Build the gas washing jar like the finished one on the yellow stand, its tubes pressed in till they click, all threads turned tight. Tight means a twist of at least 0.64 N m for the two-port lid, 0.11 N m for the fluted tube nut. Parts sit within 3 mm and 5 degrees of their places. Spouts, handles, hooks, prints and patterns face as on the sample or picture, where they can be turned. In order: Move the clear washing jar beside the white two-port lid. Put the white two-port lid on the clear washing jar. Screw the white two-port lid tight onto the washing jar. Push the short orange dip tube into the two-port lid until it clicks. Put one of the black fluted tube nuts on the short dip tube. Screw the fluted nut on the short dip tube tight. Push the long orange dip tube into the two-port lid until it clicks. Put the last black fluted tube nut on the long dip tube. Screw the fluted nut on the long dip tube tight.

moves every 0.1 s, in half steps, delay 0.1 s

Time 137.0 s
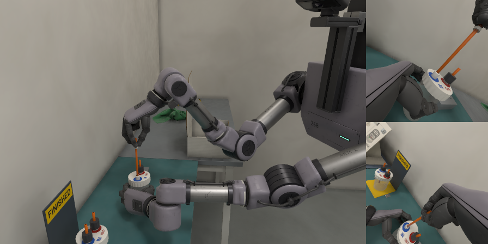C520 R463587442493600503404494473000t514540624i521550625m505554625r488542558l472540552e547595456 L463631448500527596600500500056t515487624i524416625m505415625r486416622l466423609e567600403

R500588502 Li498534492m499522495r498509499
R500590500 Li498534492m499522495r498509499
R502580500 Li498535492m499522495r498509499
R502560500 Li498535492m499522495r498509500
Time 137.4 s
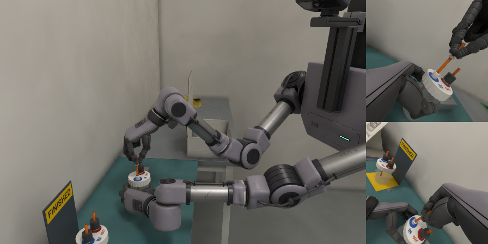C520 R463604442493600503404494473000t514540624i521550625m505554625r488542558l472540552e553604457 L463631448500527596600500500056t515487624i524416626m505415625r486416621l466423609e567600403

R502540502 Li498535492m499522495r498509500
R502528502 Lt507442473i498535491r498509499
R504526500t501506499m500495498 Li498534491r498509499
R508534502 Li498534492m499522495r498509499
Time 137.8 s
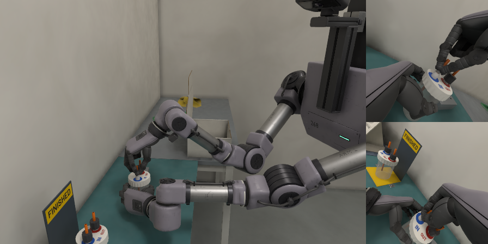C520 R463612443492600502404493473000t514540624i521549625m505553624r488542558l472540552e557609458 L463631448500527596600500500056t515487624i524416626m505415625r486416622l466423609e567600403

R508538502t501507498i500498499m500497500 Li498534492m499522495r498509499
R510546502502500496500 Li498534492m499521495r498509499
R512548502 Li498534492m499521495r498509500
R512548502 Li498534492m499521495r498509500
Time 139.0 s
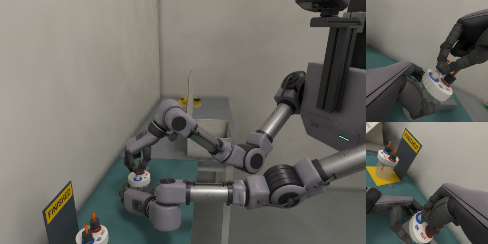C520 R463611443493600503404494473000t515540624i521549624m505554626r488542558l472540552e556608458 L463631448500527596600500500056t515487624i524417625m505415625r486417622l466423609e567600403

Li498534492m499521495r498509499
Rt500503499i500499500m500497499 Li498534492m499521495r498509499
Rt499500500i500500499m500500499 Li498534492m499522495r498509499
Rt500499500i500501500m500501500 Li498534492m499522495r498509500
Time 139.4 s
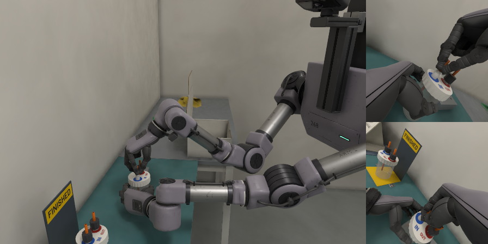C520 R463611443493600503404494473000t515540624i521549625m505554626r488542558l472540552e556608458 L463631448500527596600500500056t515487624i524417625m505415625r486416621l466423609e567600403

Ri500502500 Li498534492m499522495r498509500
R502494500t500499500i501506502m500501500 Li498534492m499522495r498509499
R504484500i500504500 Li498534492m499521495r498509499
R504468500500498502500t501496499i501508500m500505499 Li498534492m499522495r498509499
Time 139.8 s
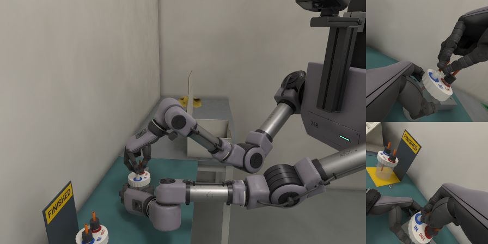C520 R463610443492600503404494473001t515538625i521551626m505556626r488542558l472540552e556608458 L463631448500527596600500500056t515487624i524417625m505415625r486416622l466423609e567600403

R506454504498496506500t500492500i501514500m500509499r500499504l500499503 Lt507441473i498534492m499521495r498509499
R515458513496492512500t500489500i501514500m500511499r500498506l500499504 Li498534492m499522495r498509499
R529480531495488522500t500489500i501513500m500510500r500498506l500499505 Li498534492m499521495r498509499
R542504544493486528500t500489500i501511500m500509500r500499504l500499504 Li498534492m499521495r498509500
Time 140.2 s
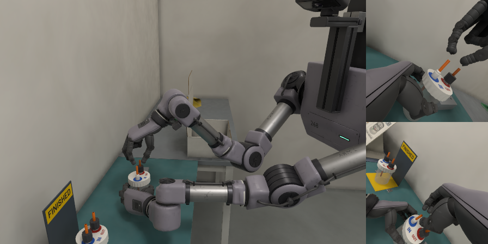C520 R464601444485599501406486469021t515529624i522564625m505566625r489541562l473539556e555606458 L463631448500527596600500500056t515487624i524417625m505415625r486417621l466423609e567600403

R546516550491484532500t500489500i501510500m500509500 Li498534492m499521495r498509500
R546524550493482522500t500493500l500499502 Li498534492m499522495r498509499
R546534552498480506500t500497500r500500501 Li498534492m499522495r498509499
R542548554504478492500 Li498534492m499522495r498509499
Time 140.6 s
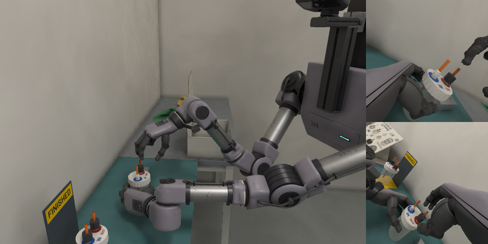C520 R473605455467594493415467460043t515518624i523575625m505576625r489540565l473538559e566620465 L463631448500527596600500500056t515487624i524417625m505415625r486416622l466423609e567600403

R538564551507478482500 Li498534492m499521495r498509499
R532576541511476474500 Li498534492m499521495r498509499
R521584529511476472500 Li498534492m499521495r498509499
R513588520511478474500 Li498534492m499522495r498509499
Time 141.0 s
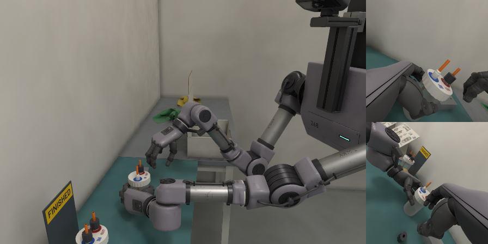C520 R481621465484599495420484442044t515517624i523576625m505576625r489540566l473537560e568629486 L463631448500527596600500500056t515487624i524417625m505415625r486416621l466423609e567600403

R506584510509480476500 Li498534492m499521495r498509500
R502568502507484480500 Li498534492m499521495r498509500
R500546500506490488500 Li498534492m499522495r498509499
R502526498502494494500 Li498534492m499521495r498509499
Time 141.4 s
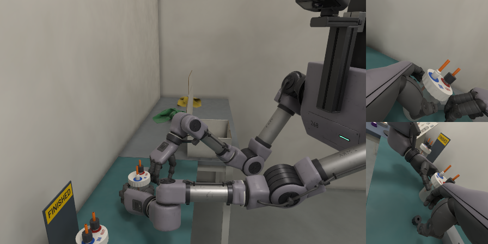C520 R482635467498600500426498433044t515517624i523576625m505576625r489540566l473537560e567629490 L463631448500527596600500500056t515487624i524417625m505415625r486416622l466423609e567600403

Li498534492m499521495r498509499
Li498534492m499521495r498509499
Li498534492m499521495r498509499
R502502500 Li498534492m499521495r498509499
R502506500t500505500i500497500m500497500 Li498534492m499521495r498509500
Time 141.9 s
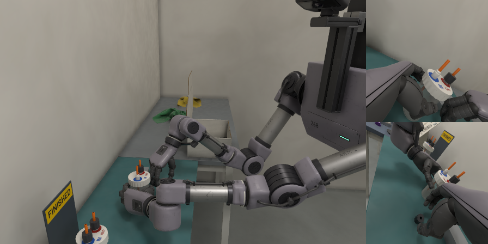C520 R482637466500600500427500431044t515517624i523576625m505576625r489540566l473537560e567629491 L463631448500527596600500500056t515487624i524417625m505415625r486416621l466423609e567600403

R502514500t500506500i500495500m500496500 Li498534492m499521495r498509500
R502522500m500496500 Li498534492m499521495r498509499
R502528500t500504500i500496500m500496500 Li498534492m499521495r498509499
R502528500t500504500i500496500m500496500 Li498534492m499521495r498509499
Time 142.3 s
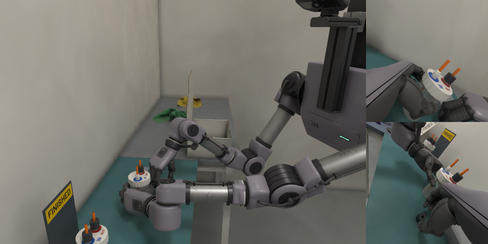C520 R482640466500600500427500431034t515523624i523571625m505572625r489540566l473537560e568630491 L463631448500527596600500500056t515487624i524417625m505415625r486416622l466423609e567600403

R502526500t500504500i500496500m500496500 Li498534492m499521495r498509499
R502518500t500504500i500496500m500496500 Li498534492m499521495r498509499
R502508500t500504500i500496500m500496500 Lt508441473i498534492m499521495r498509499
Rt500504500i500496500m500496500 Li498534492m499521495r498509500
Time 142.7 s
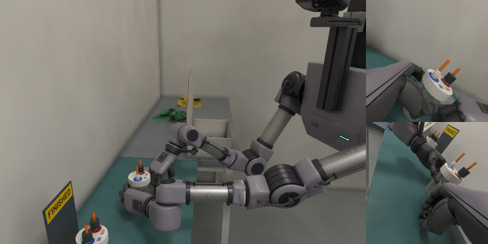C520 R482644466500600500427500431024t515527624i522566625m505567625r489540566l473537560e570631492 L463631448500527596600500500056t515487624i524417625m505415625r486416621l466423609e567600403

Rt500504500i500495500m500496500 Li498534492m499521495r498509500
Rt500504500i500495500m500496500 Li498534492m499521495r498509499
Rt500499500i500497500m500496500 Li498534492m499521495r498509499
Rt500504499m500499500 Li498534492m499521495r498509499
Rt501511497i500497499m500498499r500500498l500500498 Lt507441473i498534492m499521495r498509499
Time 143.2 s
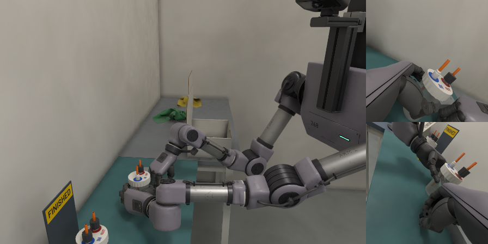C520 R482644466500600500427500431017t515530625i522562626m505563625r489540566l473537560e570631492 L463631448500527596600501500056t516487624i524417625m505415625r486417622l466423609e567600403

Rt502517495i500495498m500496498r500500497 Li498534492m499521495r498509499
Ri500494497m500495497r500500497l500500497 Li498534492m499521495r498509499
Rt501514496i499491497m500493497r500500497 Li498534492m499521495r498509499
Rm500492497r500500497l500500498 Li498534492m499521495r498509499
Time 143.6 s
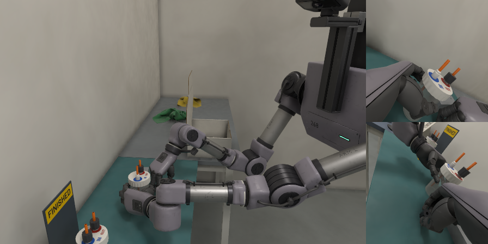C520 R482644466500600500427500431015t515533624i522562625m505563625r489540563l473537557e570631492 L463631448500527596600501500056t516487624i524417625m505415625r486417621l466423609e567600403

Rr500500497l500500498 Li498534492r498509500
R504502500 Li498534492r498509500
Ri499493498m500494498r500501497l500500498 Li498534492r498509499
Li498534492r498509499
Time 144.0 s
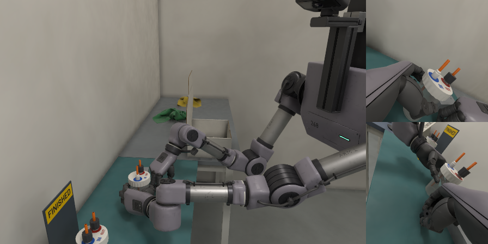C520 R482644466500600500427500431015t515532624i522561625m505562625r489540560l473537555e570631492 L463631448500527596600501500056t516487624i524417625m505415625r486417622l466423609e567600403

Rr500501498l500501498 Li498534492r498509499
R502502500500500498500 Li498534492m499521496r498509499
R502500500r500501499l500501498 Li498534492m499521496r498509499
R502488500 Li498534492m499521495r498509499
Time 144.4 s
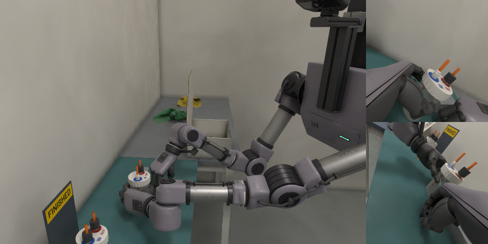C520 R482644466500600500427500431015t515532624i522562625m505563625r488541557l473538553e570631492 L463631448500527596600501500056t516487624i524417625m505415625r486417622l466423609e567600403

R502474500 Li498534492m499521495r498509499
R502448500t502514496m500493497r500501499l500501499 Li498534492m499521495r498509499
R502424500 Li498534492m499521495r498509499
R502404500 Li498534492m499521495r498509500
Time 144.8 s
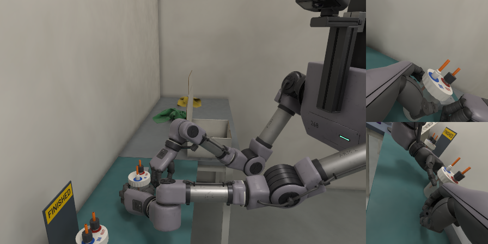C520 R482638466500600500427500431015t515532624i522562625m505563625r488542556l473539551e568629491 L463631448500527596600501500056t516487624i524417625m505415625r486417621l466423609e567600403

R500396500 Li498534492m499521495r498509500
R490400498502494500500 Li498534492m499521496r498509499
R476408495504488502500 Li498534492m499521496r498509499
R456422492508478504500 Li498534492m499521495r498509499
